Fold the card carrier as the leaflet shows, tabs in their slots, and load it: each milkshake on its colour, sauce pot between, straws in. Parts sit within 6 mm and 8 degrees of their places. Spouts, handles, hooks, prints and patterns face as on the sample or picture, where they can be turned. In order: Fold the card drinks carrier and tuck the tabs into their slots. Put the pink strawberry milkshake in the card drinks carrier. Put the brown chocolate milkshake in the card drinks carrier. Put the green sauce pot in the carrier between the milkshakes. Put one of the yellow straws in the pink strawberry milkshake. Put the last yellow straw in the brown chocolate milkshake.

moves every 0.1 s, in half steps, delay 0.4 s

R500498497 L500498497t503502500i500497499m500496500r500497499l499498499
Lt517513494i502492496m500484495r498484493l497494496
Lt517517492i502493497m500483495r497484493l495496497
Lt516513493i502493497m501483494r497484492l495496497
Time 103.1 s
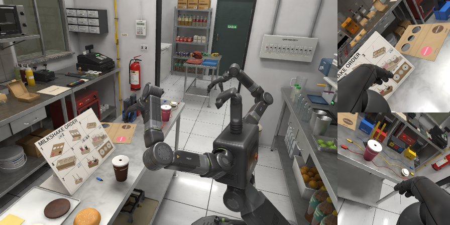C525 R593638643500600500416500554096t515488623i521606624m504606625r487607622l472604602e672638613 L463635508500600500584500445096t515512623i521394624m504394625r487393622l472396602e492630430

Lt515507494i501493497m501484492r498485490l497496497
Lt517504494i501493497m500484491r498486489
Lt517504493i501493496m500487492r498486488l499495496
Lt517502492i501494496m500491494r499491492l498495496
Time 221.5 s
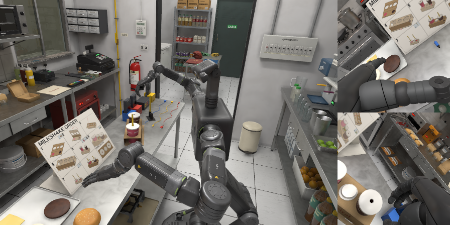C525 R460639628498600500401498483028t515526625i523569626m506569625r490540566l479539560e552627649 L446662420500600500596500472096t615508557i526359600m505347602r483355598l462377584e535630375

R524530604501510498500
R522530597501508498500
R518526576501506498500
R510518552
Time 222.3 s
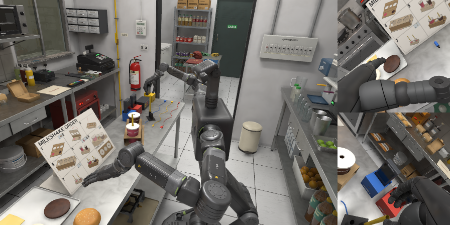C525 R470648667500600499400500494028t515526625i523569626m506569625r490540566l479539560e562625648 L446662420500600500596500472096t615508557i526359600m505347602r483355598l462377584e535631375

hold
hold
hold
R497498495
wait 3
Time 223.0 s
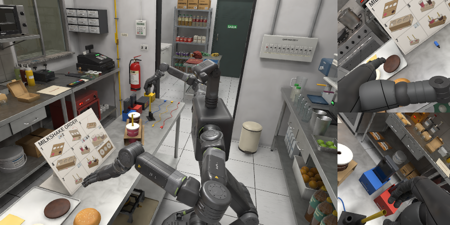C525 R470649668500600500400500494028t515526625i523569626m506569625r490540566l479539560e562625648 L446662420500600500596500472096t615508557i526359600m505347602r483355598l462377584e535631375

R496508499
R496518499
R496530499
R498536499
R498536499
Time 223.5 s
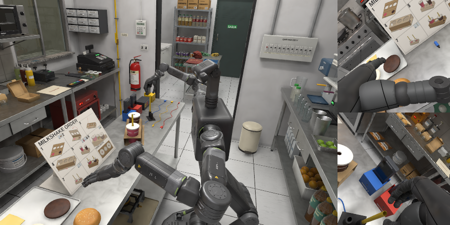C525 R469649667500600500400500494028t515526625i523569626m506569625r490540566l479539560e562625648 L446662420500600500596500472096t615508557i526359600m505347602r483355598l462377584e535631375

R498530499
R498516499
hold
hold
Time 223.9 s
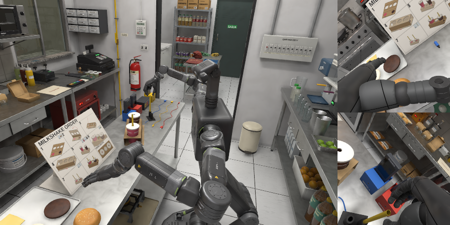C525 R469655667500600500400500494028t515526625i523569626m506569625r490540566l479539560e564625648 L446662420500600500596500472096t615508557i526359600m505347602r483355598l462377584e535631375

Rt500503500i500497500m500497500
Rt500506500i500495500m500495500
Ri500495500m500494500
Rt500505500i500494500m500494500
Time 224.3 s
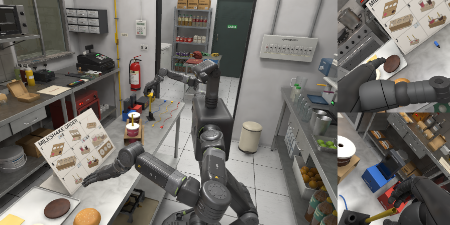C525 R469658667500600500400500494028t515526625i523569626m506569625r490540566l479539560e564625648 L446662420500600500596500472096t615508557i526359600m505347602r483355598l462377584e535631375

Rt500505500i500494500m500494500
Rt500505500i500494500m500494500
Rt500505500i500494500m500494500
Rt500505500i500494500m500494500
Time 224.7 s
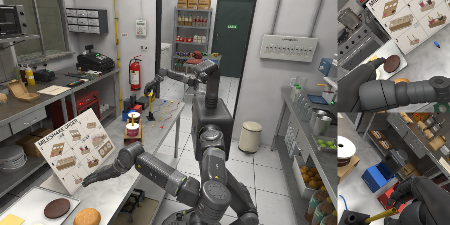C525 R469658667500600500400500494016t515532625i523563626m506562626r490540566l479539560e564625648 L446662420500600500596500472096t615508557i526359600m505347602r483355598l462377584e535631375

Rt500502500i500494500m500494500
Rt501505498i500498499m500498499
Rt501510496i499497497m499498497r500500498l500500498
Rt501514495i499496497m499497497r500500497
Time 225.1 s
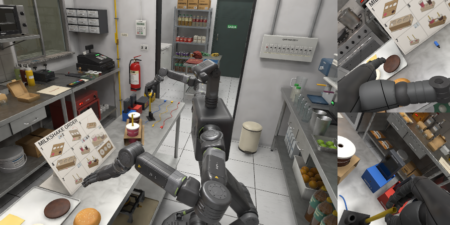C525 R469658667500600500400500494004t515536625i524556626m506555626r490540566l479539560e564625648 L446662420500600500596500472096t615508557i526359600m505347602r483355598l462377584e535631375

R498500499t501512496i498494498r500500497l501500497
Rm500495498r500500497
Rt501509497i498493498r500500497l501501497
Rr500500497
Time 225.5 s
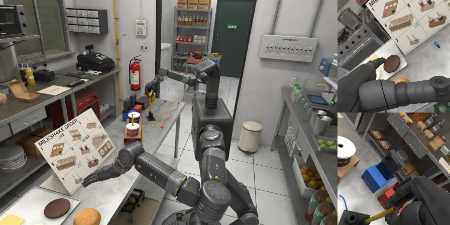C525 R469658667500600500400500494001t515539624i524556625m506554625r490540564l479539558e564625648 L446662420500600500596500472096t615508557i526359600m505347602r483355598l462377584e535631375

hold
Rm500496498r500500497l500500498
R500496500
R500490500
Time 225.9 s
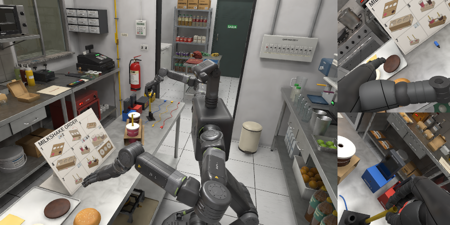C525 R469659667500600500400500494001t515539624i524555626m506554625r490540560l479540554e564625648 L446662420500600500596500472096t615508557i526359600m505347602r483355598l462377584e535631375

R498470499r500501498l500501498
R497442497
R497418495
R494410488t500510497r499501499l500501499
R484412469
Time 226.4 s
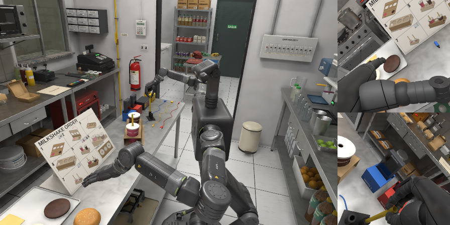C525 R469657668500600500400500494001t515539624i524555626m506554625r490540558l479540553e564625648 L446662420500600500596500472096t615508557i526359600m505347602r483355598l462377584e535631375

R471420446
R461428427502500501500r500502500
R457440417
R456456411500500503500
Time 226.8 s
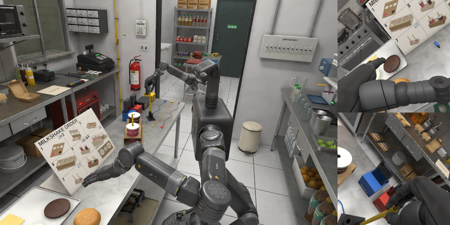C525 R468642666500600500400500494001t515539624i524555626m506554625r490542556l478541551e557626649 L446662420500600500596500472096t615508557i526359600m505347602r483355598l462377584e535631375

R453472406
R451486402500500503500e451500494
R449494400500500503500e451496494
R449498400499500504500
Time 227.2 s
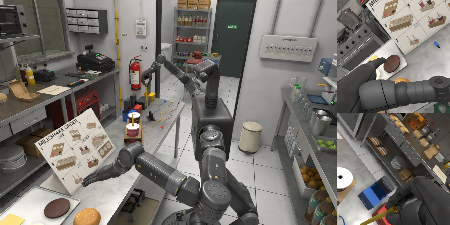C525 R461628652499600501400499494001t515539624i524555626m506554625r490543556l478542551e544627648 L446662420500600500596500472096t615508557i526359600m505347602r483355598l462377584e535631375

R451500402
R458500415
R470500438499500502500
R483500466
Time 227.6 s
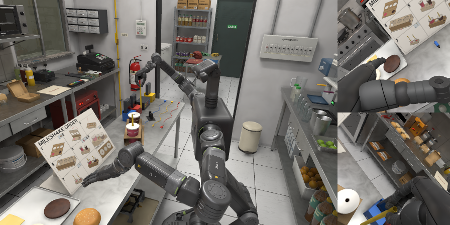C525 R451626632497600501400497494001t515539624i524555626m506554625r490543556l478542551e534627647 L446662420500600500596500472096t615508557i526359600m505347602r483355598l462377584e535631375

R496498486
hold
R502498501
hold
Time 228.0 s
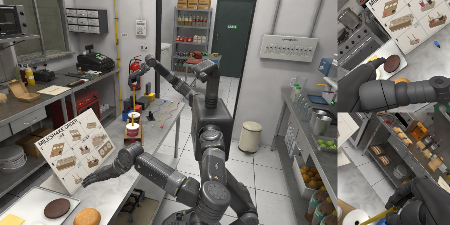C525 R443626617496600500400496494001t515539624i524555626m506554625r490543556l478542551e525627644 L446662419500600500596500472096t615508557i526359600m505347602r483355598l462377584e535631375

hold
hold
hold
R502500501
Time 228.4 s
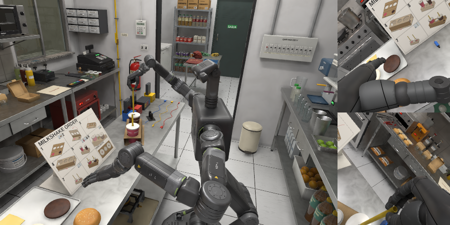C525 R443626616495600500400495494001t515539624i524555626m506554625r490543556l478542551e525627644 L446662420500600500596500472096t615508557i526359600m505347602r483355598l462377584e535631375

hold
hold
R502498501
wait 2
R503504500
R504508498
R505512497
R505510497
R504506498
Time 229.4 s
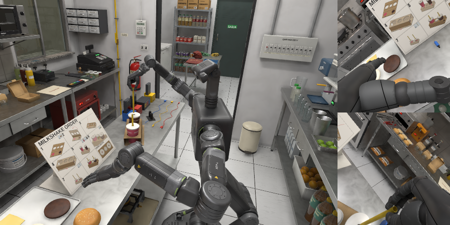C525 R443626616495600500400495494001t515539624i524555626m506554625r490543556l478542551e525627644 L446662420500600500596500472096t615508557i526359600m505347602r483355598l462377584e535631375

hold
hold
R500502500i498492497
R500506500
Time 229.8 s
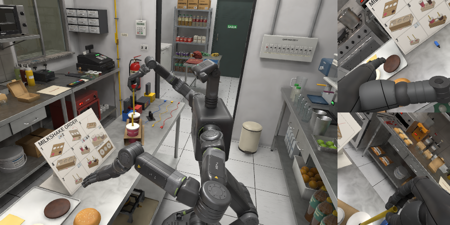C525 R444628616495600500400495494001t515539624i524555626m506554625r490543556l478542551e527628645 L446662420500600500596500472096t615508557i526359600m505347602r483355598l462377584e535631375

R500510500
R502514501
R502518501
R501518498
R501516498
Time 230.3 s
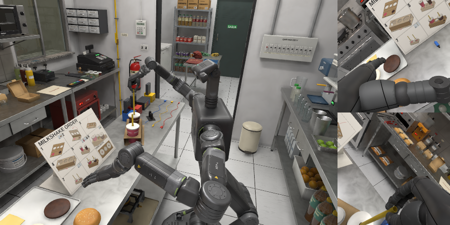C525 R444629616496600500400496494001t515539624i523555626m506554625r490543556l478542551e528628645 L446662420500600500596500472096t615508557i526359600m505347602r483355598l462377584e535631375

R500510500
hold
Rt500510497m500497499
hold
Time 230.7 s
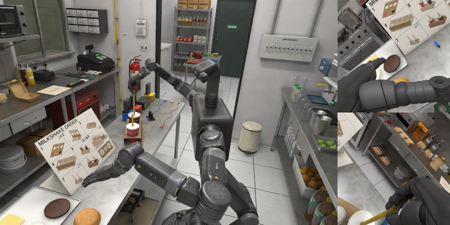C525 R444632616495600500400495494001t515539624i523555626m506554625r490543556l478542551e529629645 L446662420500600500596500472096t615508557i526359600m505347602r483355598l462377584e535631375

R499510502t500513495i498491496m500496498
R499520502t500514495m500495498
R500540503t501515495i498490496m500494498
R502560501
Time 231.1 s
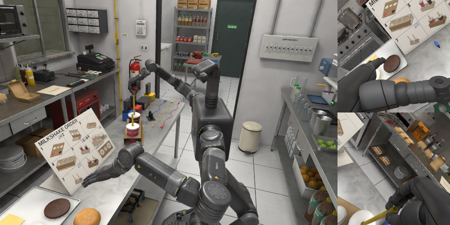C525 R444633616495600500400495494001t515539624i523555626m506554625r490543556l478542551e530629646 L446662420500600500596500472096t615508557i526359600m505347602r483355598l462377584e535631375

R502576501
R500582503
R500576503
R499566502
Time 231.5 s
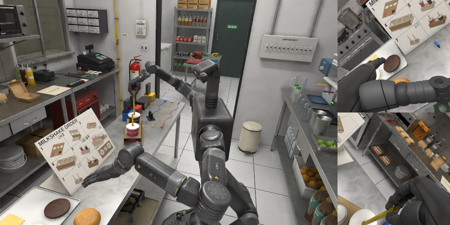C525 R444639616495600500400495494000t514539624i524555625m506554626r490543556l478542551e533630646 L446662419500600500596500472096t615508557i526359600m505347602r483355598l462377584e535631375

R499550502
R500536500
R502520501
R502512501
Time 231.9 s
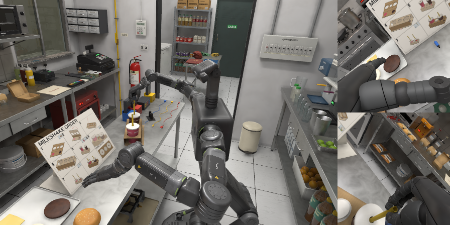C525 R444652616495600500400495494000t514539624i524555625m506554626r490543556l478542551e539631648 L446662420500600500596500472096t615508557i526359600m505347602r483355598l462377584e535631375

hold
Rt501514495m500493496
hold
R500504500t501510496i498492497m500494497
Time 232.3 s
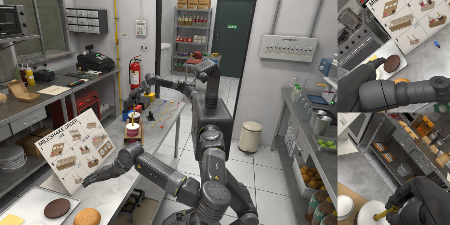C525 R444657616495600500400495494000t515539624i524555625m506554626r490543556l478542551e540632648 L446662420500600500596500472096t615508557i526359600m505347602r483355598l462377584e535631375

R500502500t500504499i499497499m500498499
Rt500499500i500501500m499500500
R500500500t500499500i500501500m500501500
R500496500t500498500i500502500m500502500
R500480500t500498500i500502500m500503500
R502462501t500495500i500505500m500507500r500499501l500499501
R514444501500502500500t500490500i499511499m500513499r500500503l501497503
R532436498t500490500m500510500r500499504l500499504
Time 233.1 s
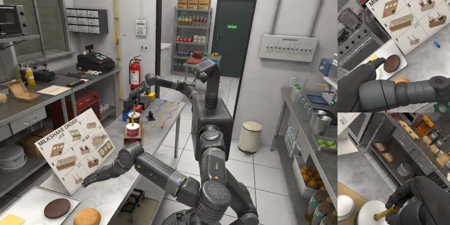C525 R445657616496600500400496494004t515537624i524557626m506556626r490543556l478542551e540632648 L446662420500600500596500472096t615508557i526359600m505347602r483355598l462377584e535631375

R562440496500504500500i500506500r500499503l500499503
R587450498500508500500m500501500r500497504l500500505
R602456497500510500500r500498504
R601456496500508500500r500499505l501500504
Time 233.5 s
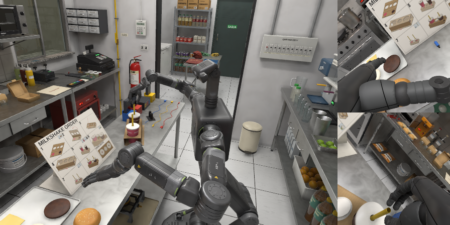C525 R447647616495600500400495495024t515528624i524567625m506568625r490543559l479540553e539631648 L446662420500600500596500472096t615508557i526359600m505347602r483355598l462377584e535631375

R585464496500506500500r500500502
R564474497501504498500r500500502
R534486499500504497500e526500500
R510494500e502506501
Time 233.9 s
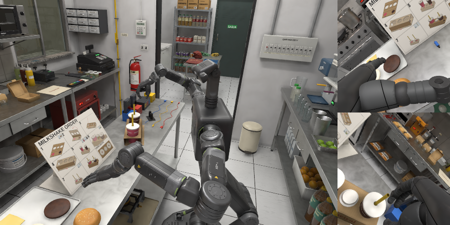C525 R466638616495600500400495500028t514525624i524569625m506569625r490540564l478539558e554626649 L446662420500600500596500472096t615508557i526359600m505347602r483355598l462377584e535631375

R497498500498500499500
hold
hold
hold
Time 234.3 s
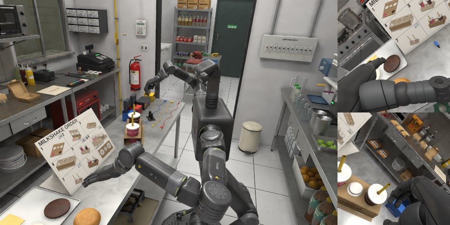C525 R475634615495600501400495503028t514525624i524569625m506569625r490540566l479539559e561625649 L446662420500600500596500472096t615508557i526359600m505347602r483355598l462377584e535631375

hold
hold
hold
hold
